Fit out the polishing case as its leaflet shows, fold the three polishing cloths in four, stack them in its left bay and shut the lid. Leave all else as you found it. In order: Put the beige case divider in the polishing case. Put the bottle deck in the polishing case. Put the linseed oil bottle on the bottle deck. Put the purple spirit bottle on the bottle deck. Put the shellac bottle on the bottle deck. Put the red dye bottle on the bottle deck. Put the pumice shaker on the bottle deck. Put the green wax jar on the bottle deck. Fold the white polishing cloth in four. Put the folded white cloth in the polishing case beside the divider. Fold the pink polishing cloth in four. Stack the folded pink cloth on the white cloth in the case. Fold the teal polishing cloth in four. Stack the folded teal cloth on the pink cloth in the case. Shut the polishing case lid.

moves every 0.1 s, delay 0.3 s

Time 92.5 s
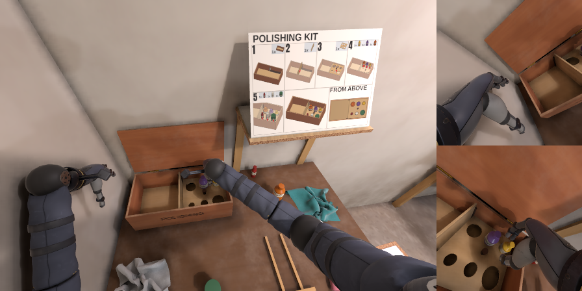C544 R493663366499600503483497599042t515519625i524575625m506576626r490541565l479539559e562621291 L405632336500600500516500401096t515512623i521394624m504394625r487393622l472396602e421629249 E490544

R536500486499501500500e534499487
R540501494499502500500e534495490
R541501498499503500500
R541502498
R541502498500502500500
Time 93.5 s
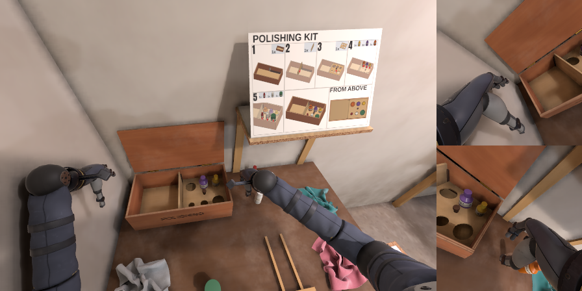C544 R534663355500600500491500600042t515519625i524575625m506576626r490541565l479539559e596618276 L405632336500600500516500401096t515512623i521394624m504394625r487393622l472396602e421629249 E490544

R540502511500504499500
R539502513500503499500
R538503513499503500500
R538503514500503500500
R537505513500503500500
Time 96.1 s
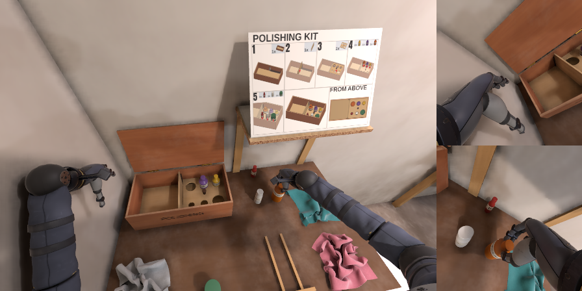C544 R573676366500600500501500600024t515526624i524564626m506565626r490541565l479539559e609609272 L405632336500600500516500401096t515512623i521394624m504394625r487393622l472396602e421629249 E490544

Rm499490496r500500497
Rr500500497l501501498
Ri499493498l500500498
Rt501519495m500490496r500500497l500500498
Ri499492498l500500498
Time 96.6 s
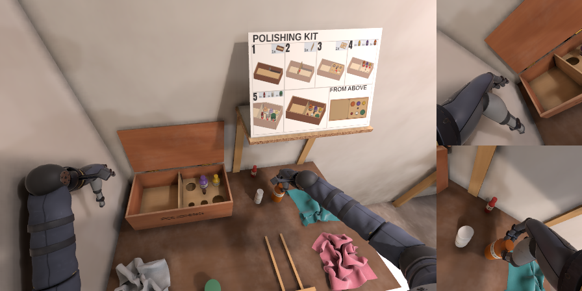C544 R573676366500600500501500600021t515528624i524563625m506565626r490541562l479539556e609609272 L405632336500600500516500401096t515512623i521394624m504394625r487393622l472396602e421629249 E490544

R500495498t502520494m500489496r500501497l500501498
R500486496t502522493i498490497m500488495l500501498
R497477488501499500500i498488496
R493473474502498500500t502522492r499501499l500501499
R489473463502496501500r499501499l500501499e523482478
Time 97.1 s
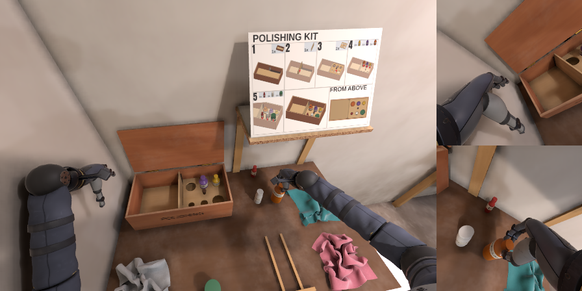C544 R572674364500600500500500600019t515529624i524564626m506563625r491541558l479540552e611608271 L405632336500600500516500401096t515512623i521394624m504394625r487393622l472396602e420629248 E490544

R487475458502495501500e523479477
R483477460502495500500e518483481
R476478465502496500500e510491486
R468478473501496500500
R461479480500497500500
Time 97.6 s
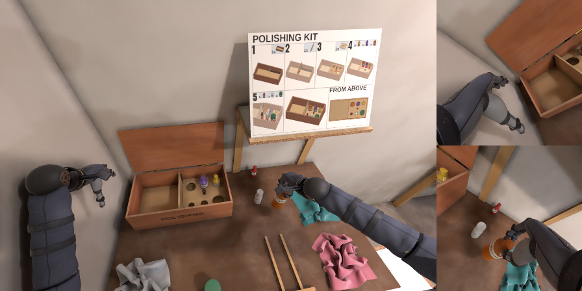C544 R566661347500600504494496600019t515530624i524564625m506563625r490542556l478541551e621600261 L405632336500600500516500401096t515512623i521394624m504394625r487393622l472396602e420629249 E490544

R457480484500497500500
R457480485500497500500
R457480485499497500500t503521493r500501499
R457480485
R457480486500498500500
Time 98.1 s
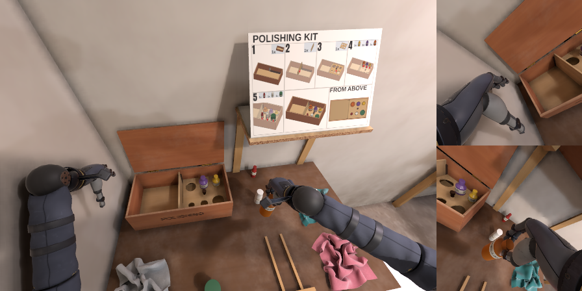C544 R547650335500600506488494599019t515530624i524564625m506563625r490542556l478541551e616607261 L405632336500600500516500401096t515512623i521394624m504394625r487393622l472396602e421629248 E490544

R456481487500497501500e466521520
R454485492e460520523
R452491500500499500500
R451495506
R451496508
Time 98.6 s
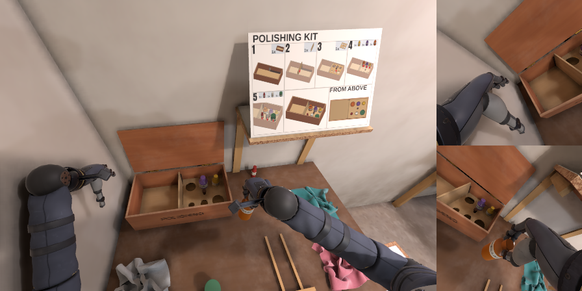C544 R523640329499600505484495599019t515530624i524564625m506563625r490543556l478541551e598619271 L405632336500600500516500401096t515512623i521394624m504394625r487393622l472396602e421629249 E490544

R451496508
R452496507
R454497510e456499519
R456498516
R461500525t504521493i497487495
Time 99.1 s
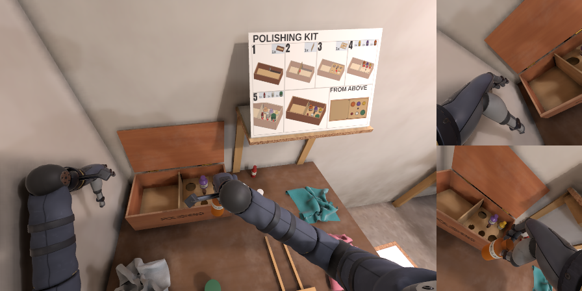C544 R497638332500600505484495599019t515530624i524564625m506563625r490543556l478541551e570625281 L405632336500600500516500401096t515512623i521394624m504394625r487393622l472396602e421629248 E490544

R466502533
R471503538
R473504540
R478509541
R484516542
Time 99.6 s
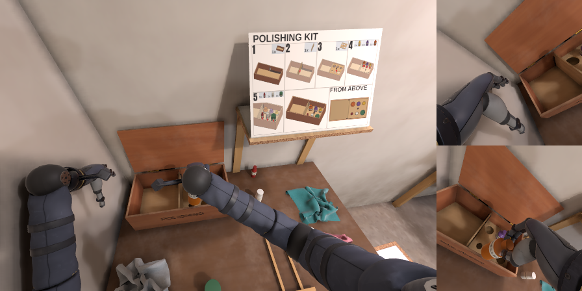C544 R476639347500600505484495599019t516529624i524564625m506563625r490543556l478541551e551621291 L405632336500600500516500401096t515512623i521394624m504394625r487393622l472396602e421629248 E490544

R490522542e487486514
R493527540e489485514
R496530532e494486514
R498532519e498491510
R500529509e501494506
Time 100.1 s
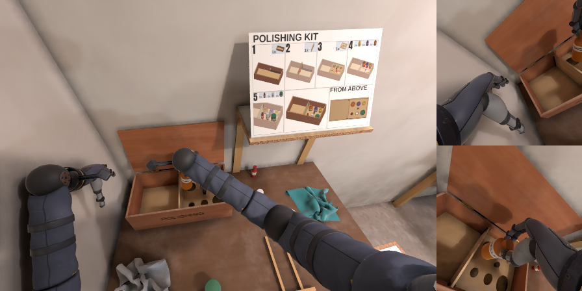C544 R468648368500600505484496599019t516529624i524564625m506563625r490543556l478541551e540613299 L405632336500600500516500401096t515512623i521394624m504394625r487393622l472396602e421629248 E490544

R501523503e502497503
R502514501
hold
hold
hold
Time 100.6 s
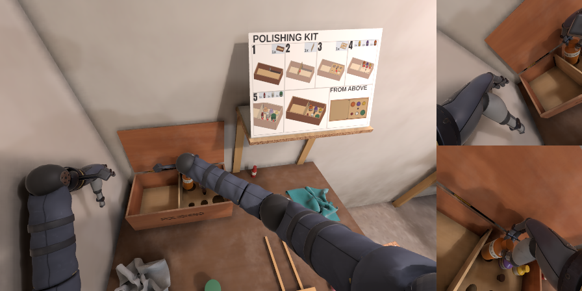C544 R467662374500600505484495599019t516529624i524564625m506563625r490543556l478541551e539610303 L405632336500600500516500401096t515512623i521394624m504394625r487393622l472396602e421629248 E490544

hold
Rt502521493i498487496
hold
hold
hold
R500500500500500499500
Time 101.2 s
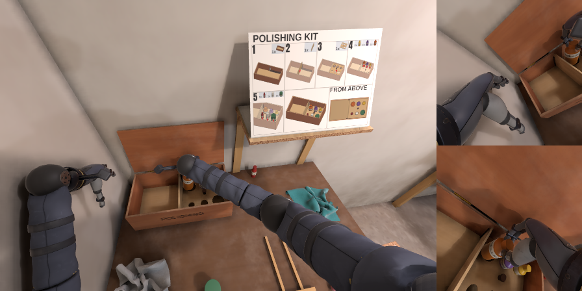C544 R467662374499600505484495599019t516529624i524564625m506563625r490543556l478541551e539610302 L405632336500600500516500401096t515512623i521394624m504394625r487393622l472396602e421629248 E490544

R500500500500500498500
R500500500500500497500e499494505
R500500499501500497500e500493506
R500500500501500497500e499494505
Re498494505
R500500500500500498500
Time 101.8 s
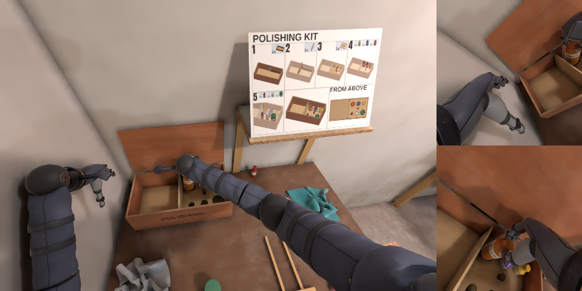C544 R467662374503600505484495599019t516529624i524564625m506563625r490543556l478541551e538608304 L405632336500600500516500401096t515512623i521394624m504394625r487393622l472396602e421629248 E490544

R500499500500500497500e499494505
R500499499t501521493e499494506
R500499500501500498500e500495505
Re500495503
hold
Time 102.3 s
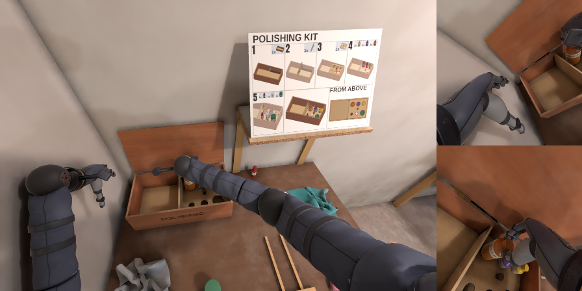C544 R467662374507600506483495598019t516529624i524564625m506563625r490543556l478541551e538605306 L405632336500600500516500401096t515512623i521394624m504394625r487393622l472396602e421629248 E490544

hold
R501500499
hold
hold
hold
